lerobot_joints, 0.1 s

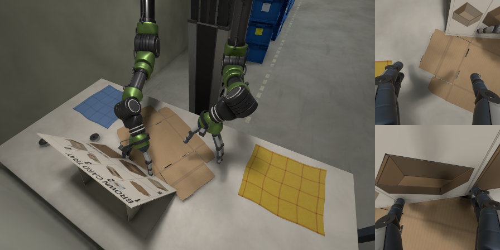R joints -27 26 57 34 -49 96, 645 90 46, 38 -1 -93, -4 -100 -1, 126, tips 0 -75 146, 12 73 147, -12 74 147. L joints 26 -1 110 46 -104 69, 494 311 142, 37 0 -93, -1 -100 0, 126, tips 0 75 145, 12 -74 146, -12 -74 147. Torso joints 712. Base. Camera 818 469 693, -54 -37 -76, -55 83 -2
{"right_j1.pos": -26.8, "right_j2.pos": 26.2, "right_j3.pos": 56.6, "right_j4.pos": 34.3, "right_j5.pos": -49.4, "right_j6.pos": 96.0, "right_grip.pos": 100, "right_thumb_x.pos": 0.0, "right_thumb_y.pos": -75.1, "right_thumb_z.pos": 145.5, "right_index_x.pos": 11.5, "right_index_y.pos": 72.9, "right_index_z.pos": 146.8, "right_middle_x.pos": -11.5, "right_middle_y.pos": 74.1, "right_middle_z.pos": 146.8, "left_j1.pos": 25.9, "left_j2.pos": -1.3, "left_j3.pos": 109.7, "left_j4.pos": 46.4, "left_j5.pos": -104.4, "left_j6.pos": 69.5, "left_grip.pos": 100, "left_thumb_x.pos": 0.0, "left_thumb_y.pos": 75.1, "left_thumb_z.pos": 145.5, "left_index_x.pos": 11.5, "left_index_y.pos": -73.9, "left_index_z.pos": 146.4, "left_middle_x.pos": -11.5, "left_middle_y.pos": -74.0, "left_middle_z.pos": 146.9, "t1.pos": 712.2, "forward.pos": 0.0, "left.pos": 0.0, "turn_left.pos": 0.0}

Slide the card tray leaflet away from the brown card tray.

{"right_j1.pos": -26.5, "right_j2.pos": 28.6, "right_j3.pos": 52.7, "right_j4.pos": 35.5, "right_j5.pos": -48.4, "right_j6.pos": 94.3, "right_grip.pos": 100, "right_thumb_x.pos": 0.0, "right_thumb_y.pos": -75.3, "right_thumb_z.pos": 145.6, "right_index_x.pos": 11.5, "right_index_y.pos": 70.8, "right_index_z.pos": 147.5, "right_middle_x.pos": -11.5, "right_middle_y.pos": 73.6, "right_middle_z.pos": 147.0, "left_j1.pos": 25.6, "left_j2.pos": -0.7, "left_j3.pos": 108.9, "left_j4.pos": 46.4, "left_j5.pos": -104.1, "left_j6.pos": 69.5, "left_grip.pos": 100, "left_thumb_x.pos": 0.0, "left_thumb_y.pos": 75.2, "left_thumb_z.pos": 145.4, "left_index_x.pos": 11.5, "left_index_y.pos": -74.0, "left_index_z.pos": 146.3, "left_middle_x.pos": -11.5, "left_middle_y.pos": -73.7, "left_middle_z.pos": 147.1, "t1.pos": 712.1, "forward.pos": 0.0, "left.pos": 0.0, "turn_left.pos": 0.0}
